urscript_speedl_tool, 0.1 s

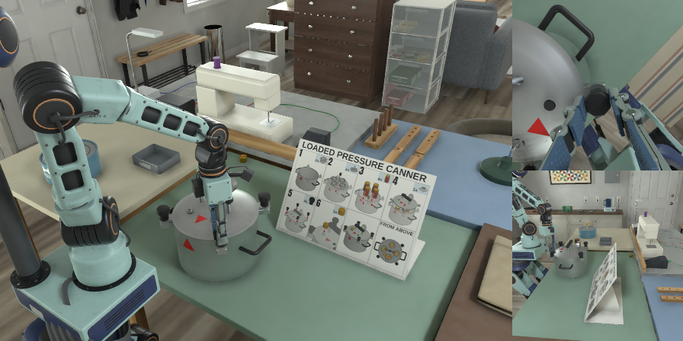R -120 733 889, 0 100 0, 35 0 -94, 34. Base. Camera 1692, -2 53 85, 100 4 0

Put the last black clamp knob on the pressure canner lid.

speedl(in_tool([0.007, -0.006, 0.000, -0.02, -0.01, 2.01]), a=5)
rq_move(211)
set_base([0.000, 0.000, 0.00])
